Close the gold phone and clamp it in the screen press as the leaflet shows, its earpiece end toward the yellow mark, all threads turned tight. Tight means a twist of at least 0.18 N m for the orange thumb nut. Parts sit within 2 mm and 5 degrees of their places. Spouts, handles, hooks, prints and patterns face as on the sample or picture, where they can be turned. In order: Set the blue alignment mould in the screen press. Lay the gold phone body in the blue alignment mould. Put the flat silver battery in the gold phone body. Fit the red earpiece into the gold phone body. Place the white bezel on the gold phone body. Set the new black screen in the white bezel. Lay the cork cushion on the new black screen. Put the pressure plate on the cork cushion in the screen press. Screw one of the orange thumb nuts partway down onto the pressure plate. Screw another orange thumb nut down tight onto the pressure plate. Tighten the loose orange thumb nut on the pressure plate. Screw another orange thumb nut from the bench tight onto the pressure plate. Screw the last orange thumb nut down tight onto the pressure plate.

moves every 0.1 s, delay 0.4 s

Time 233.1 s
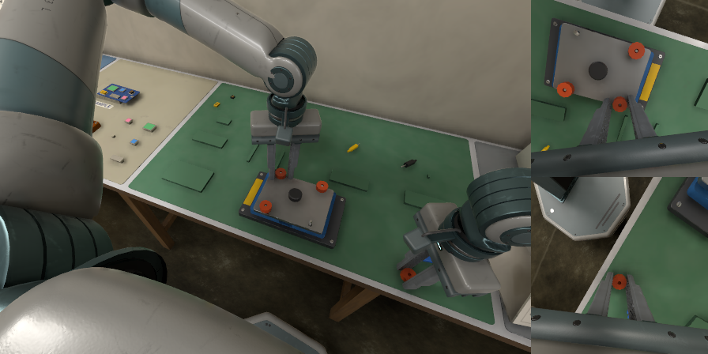C552 R571629286500600500498500600024e649540259 L510618341500600500407500464033e434521363

hold
L500499499500496500481
hold
L500499499500500500500
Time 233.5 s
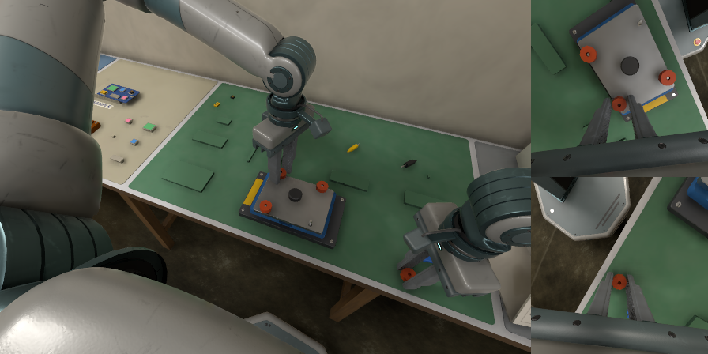C552 R571629286500600500498500600024e649540259 L510618341500600500438500421033e434519363

hold
L500499499500504500500
L500499499500523500500
L500499499500545500500
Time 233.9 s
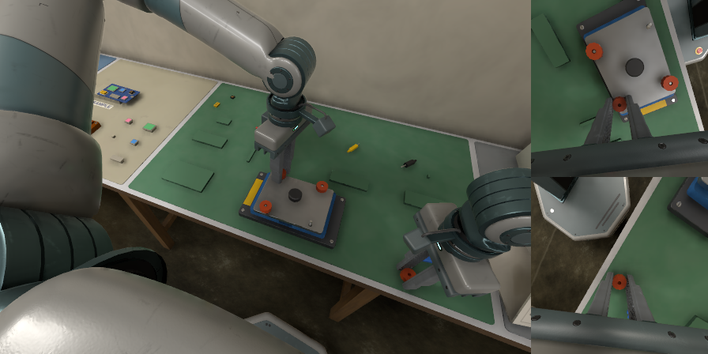C552 R571629286500600500498500600024e649540259 L510618341500600500440500420025e434519363

L500499499500563500500e500505501
L500499499500571500500
L500499499500573500500
L500499499500574500500e499507502
